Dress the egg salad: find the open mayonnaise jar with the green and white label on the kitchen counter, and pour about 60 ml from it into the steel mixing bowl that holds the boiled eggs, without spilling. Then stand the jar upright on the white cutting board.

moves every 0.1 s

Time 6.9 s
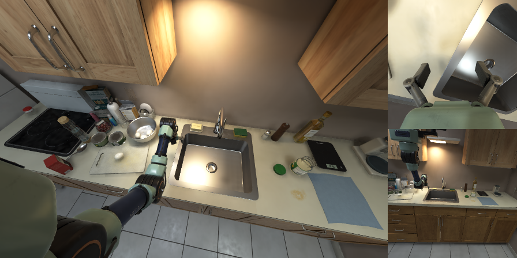C552 R468685362501600508594496533096e457635282

hold
R503499497501501500500
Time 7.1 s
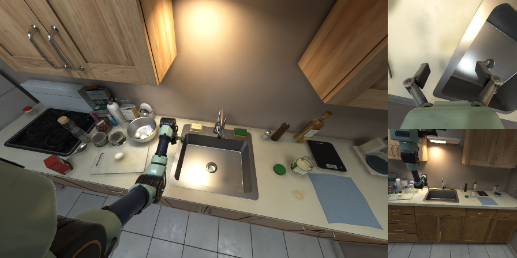C552 R468685362501600508594496533096e457635282

R509497493502503500500
R516496487503505501500
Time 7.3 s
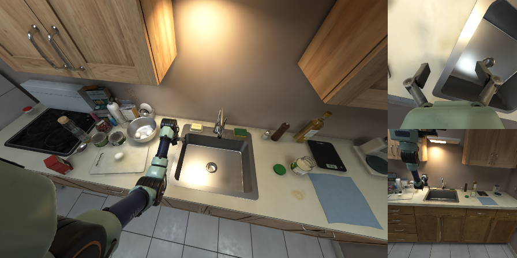C552 R471684360501599510595496530096e458636280

R522495483504507501500
R529493478506510501500
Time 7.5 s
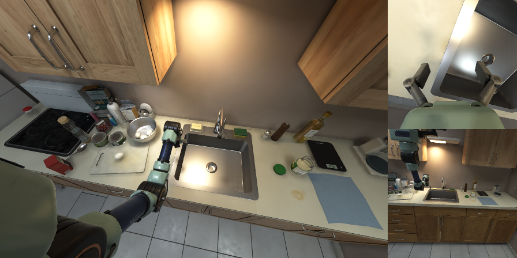C552 R476683356501599514597496524096e459638276

R536491473507513501500
R540491469508514501500
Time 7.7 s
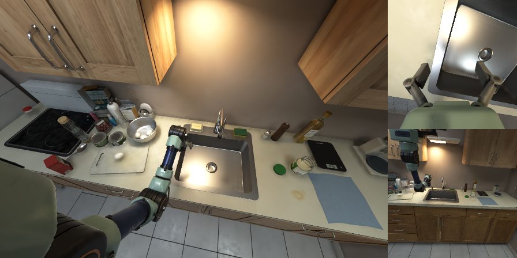C552 R484681350502598519599496514096e460641269

R542490468509515500500
R542490468508516500500
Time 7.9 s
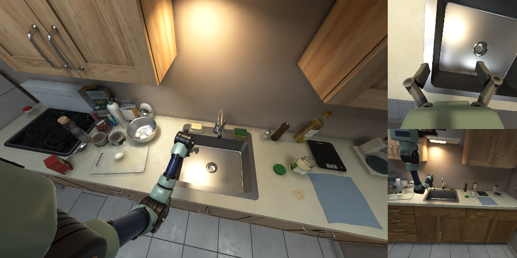C552 R493679343504597526600496502096e461643262

R541490469508516500500
R542489469508516499500
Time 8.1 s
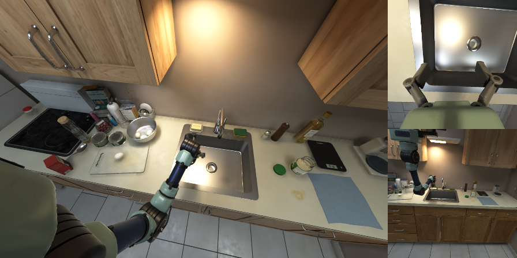C552 R502676336507595531599496490096e461644256

R540490469508516498500
R541490469508516497500
